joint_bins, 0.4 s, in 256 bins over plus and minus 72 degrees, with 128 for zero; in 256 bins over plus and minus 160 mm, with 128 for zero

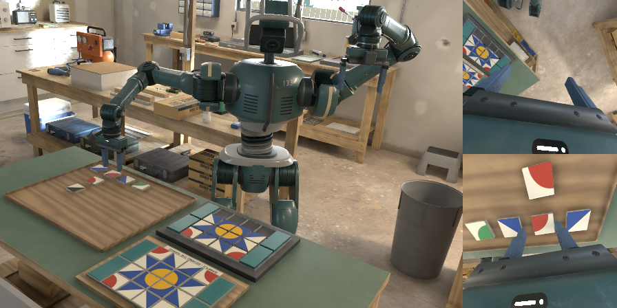R joints 90 137 -110 117 -99 73 13, 104 -561 52, 0 0 -100, -52 -86 -1, 57. L joints 157 47 -118 99 -45 107 -132, 349 242 458, 1 0 -100, 0 100 0, 110. Torso joints 425. Base. Camera 1681 -238 750, -93 7 -37, 5 100 7

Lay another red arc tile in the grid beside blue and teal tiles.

128 129 127 124 128 126 127 133 128 128 128 128 128 128 128 255 128 128 128 128
